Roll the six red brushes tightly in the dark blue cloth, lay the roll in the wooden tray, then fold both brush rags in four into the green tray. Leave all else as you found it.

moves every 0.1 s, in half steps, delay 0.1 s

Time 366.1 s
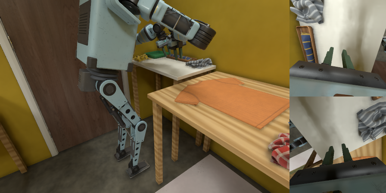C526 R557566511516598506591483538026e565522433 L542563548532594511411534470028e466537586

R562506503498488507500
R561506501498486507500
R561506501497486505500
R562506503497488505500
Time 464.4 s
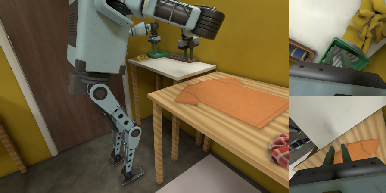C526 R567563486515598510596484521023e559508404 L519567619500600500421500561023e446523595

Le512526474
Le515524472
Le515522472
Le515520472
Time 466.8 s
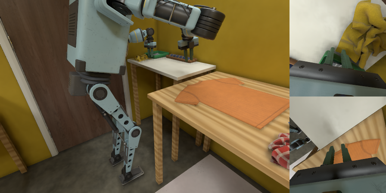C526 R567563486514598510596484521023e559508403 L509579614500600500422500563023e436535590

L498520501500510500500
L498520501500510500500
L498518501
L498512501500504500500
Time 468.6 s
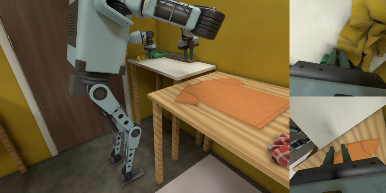C526 R567563486514598510596484521023e559508403 L508583615500600500427500569013e435535590

L495504504500500500497
hold
hold
hold
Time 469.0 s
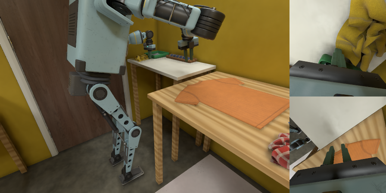C526 R567563486514598510596484521023e559508404 L507583615500600500427500569000e434535590

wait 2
L500500500500500500506
L500498500500500500510
L500494500
L503490500
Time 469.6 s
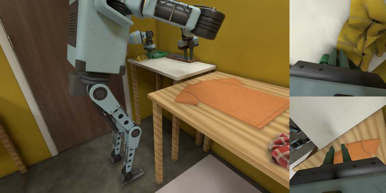C526 R567563486514598510596484521023e559508403 L507583615500600500427500569010e434535590

L504490499
L502494499
L500496500
L500498500500500500503
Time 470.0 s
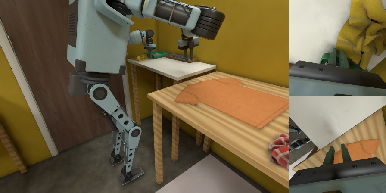C526 R567563486515598510596484521023e559508403 L508581615500600500427500569010e435535590

hold
hold
hold
hold
Le506506492
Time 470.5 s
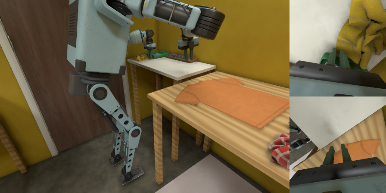C526 R567563486514598510596484521023e559508403 L508581615501600500427500569013e435535590

Le512516480
Le518522472
Le518522469
L501500502e526528460
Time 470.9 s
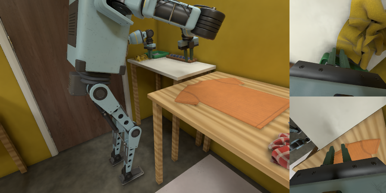C526 R567563486514598510596484521023e559508403 L508581615500600500427500569013e436537588

Le523522465
hold
hold
hold
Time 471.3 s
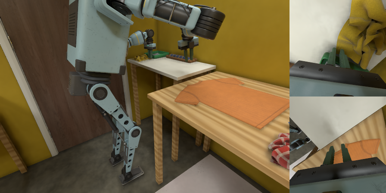C526 R567563486515598510596484521023e559508403 L508581615500600500427500569013e440541581

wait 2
L497500503500502500503
L495500507500504500513
L493500511500506500500e490492516
L492500512500508500504e487488522
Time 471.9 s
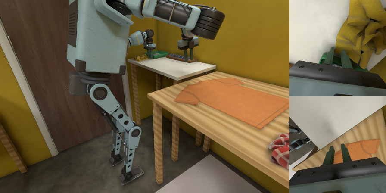C526 R567563486514598510596484521023e559508403 L508581616500600500428500570026e439541581

L492500512500508500500e487488519
L495498509e492490515
L498500504500502500500
hold
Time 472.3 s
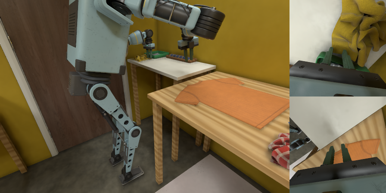C526 R567563486514598510596484521023e559508403 L506581618500600500432500573030e437538586

hold
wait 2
L500502500
L498506501e494494508
L497510500e492492512
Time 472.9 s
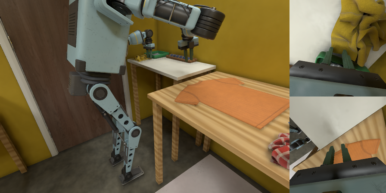C526 R567563486514598510596484521023e559508403 L506582618500600500432500574030e436538586

L497510503e491494511
L497510503e494496508
L498506501e495496507
L498506501e497496505
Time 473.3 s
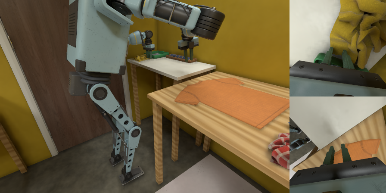C526 R567563486514598510596484521023e559508403 L506583619500600500432500574030e435537588

hold
hold
hold
Le497496505
hold
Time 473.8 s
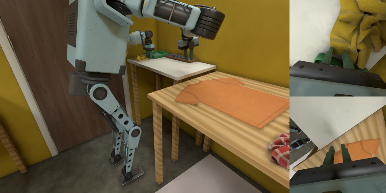C526 R567563486514598510596484521023e559508403 L506583619500600500432500574030e435536589

hold
L498506501500500500495
hold
hold
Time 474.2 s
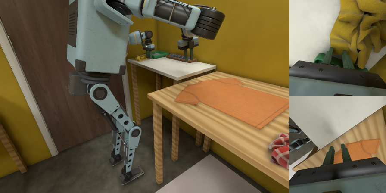C526 R567563486514598510596484521023e559508403 L506583619501600500432500574026e434536589

hold
L500506500498500501497
hold
hold
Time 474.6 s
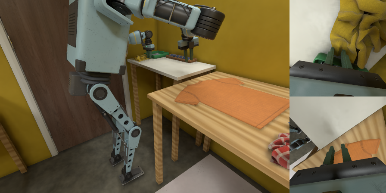C526 R567563486514598510596484521023e559508404 L505583619500600500432500574023e434535589

L499506498500500500496
hold
hold
L499506498500500500497
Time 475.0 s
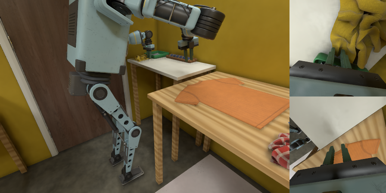C526 R567563486514598510596484521023e559508404 L505583619500600500432500573019e434536589

hold
hold
L500506500498500501496
hold
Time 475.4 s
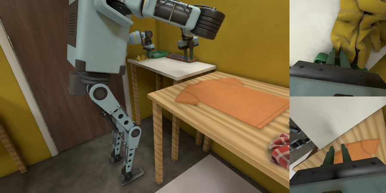C526 R567563486514598510596484521023e559508403 L505583619501600500432500573016e434536589

hold
L499506498500500500496
hold
L498506501500500500497
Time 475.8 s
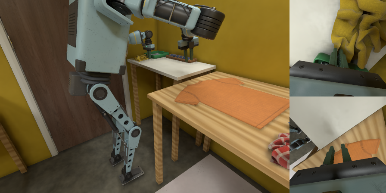C526 R567563486514598510596484521023e559508403 L506583619501600500432500573007e434536589

hold
hold
hold
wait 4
L504500489500498503500e501496504
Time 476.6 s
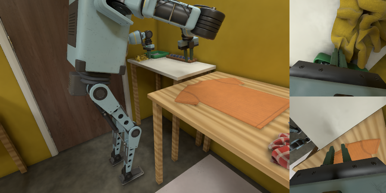C526 R567563486514598510596484521023e559508403 L505583619501600500432501573003e434536589

L512492477500496503500e502492509
L522482464502494499500e507496502
L527474454500494497500
L529474447500494497500
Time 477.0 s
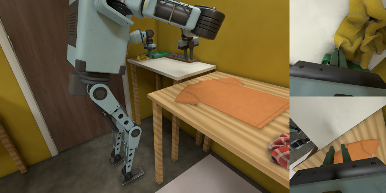C526 R567562486515598510596484521023e559508403 L510580611501600500429500571003e435535590

L529476447502496496500
L529478447502496496500
L527478446503496497500
L529480447503498497500
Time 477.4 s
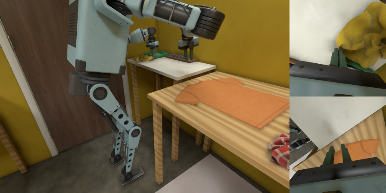C526 R567563486514598510596484521023e559508403 L516574599504600502427501568003e439537586

L532484447
L533488446500500497500
L533488446500502497500
L533488446502502499500e532506473
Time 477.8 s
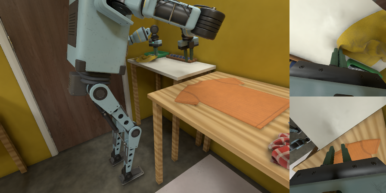C526 R567563486514598510596484521023e559508403 L522572589506600503427502568003e444537583

L533488446502502499500
L533488446502502499500
L533488446500502497500
L533488446500502497500
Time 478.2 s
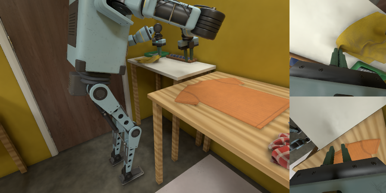C526 R567563486515598510596484521023e559508404 L529569577507600504428502570003e451538578

L533490446502502499500
L533492446502504499500
L533496446502504499500
L533502446502504499500
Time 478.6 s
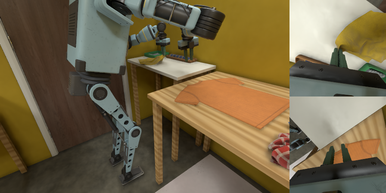C526 R567563486515598510596484521023e559508404 L537567565508600505430502571003e458537572

L535510445500504500500
L536514446498506501500e532496460
L534514448498506501500
L533516449500506500500
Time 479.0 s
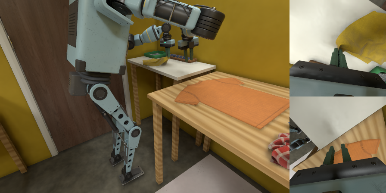C526 R567563486515598510596484521023e559508404 L545569552507600505433502574003e468535562

L533516446500506500500
L533516446498506501500
L534514448498506501500
L534516448501506502500
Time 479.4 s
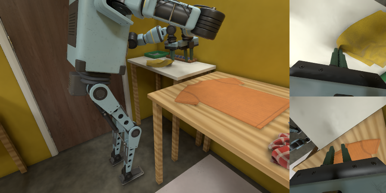C526 R567563486515598510596484521023e559508404 L551572542507600504436501577003e473533556

L533516449500504500500
L526512460500504500500
L518508472
L510504484
